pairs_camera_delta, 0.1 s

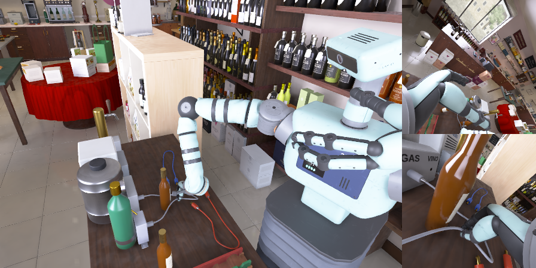R -98 283 1080, -26 84 48, -25 -54 80, 0, tips 13 32 104, 18 42 105, 3 41 104. L 154 -20 290, -49 -41 77, 79 -58 19, 81, tips 13 10 103, 18 -89 104, 3 -89 105. Base. Camera 822, 2 -86 -50

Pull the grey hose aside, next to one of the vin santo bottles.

R: position x=+0 y=+11 z=+6 rotation rx=-0.1 ry=-0.1 rz=+0.1 thumb thumb_x=+1 thumb_y=+12 thumb_z=-4 index index_x=-1 index_y=-9 index_z=-4 middle middle_x=+0 middle_y=-1 middle_z=-1 | L: position x=+0 y=+0 z=+0 rotation rx=+0.0 ry=+0.0 rz=+0.1 | base forward=+0 left=+0 turn_left=+0.0
